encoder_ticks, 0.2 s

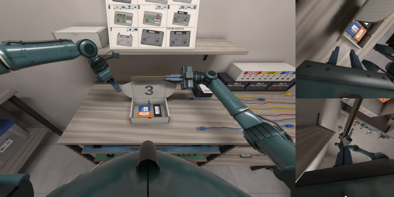R joints 46 33 -35 75 134 -71 66, 536 -99 1038, 0 100 0, -80 0 -60, 2. L joints 105 44 -107 92 113 -67 -19, 516 159 993, 6 -34 -94, -89 -45 10, 34. Torso joints 387. Base. Head 0 45. Camera 110 0 1318, 71 0 -71, 0 -100 0
2572,2429,1647,2901,3571,1236,2793,2,3245,2545,830,3092,3331,1287,1826,34,387,0,0,2048,2049,2560

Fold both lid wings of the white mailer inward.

2554,2430,1657,2913,3564,1237,2678,0,3219,2536,865,3030,3364,1260,1672,34,388,0,0,2048,2050,2559
